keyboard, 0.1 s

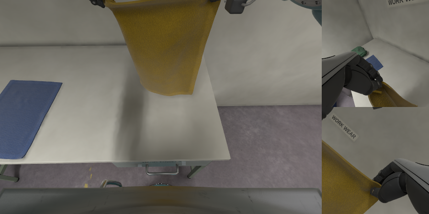R 117 151 402, -16 82 55, -23 -57 79, 0, tips 12 45 122, 20 54 125, 4 57 125. L -126 152 399, 6 94 34, 99 0 -17, 0, tips 13 -44 123, 21 -51 124, 3 -55 126. Base. Head 0 57. Camera 1424, 0 84 54, 100 0 0

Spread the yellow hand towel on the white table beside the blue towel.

-
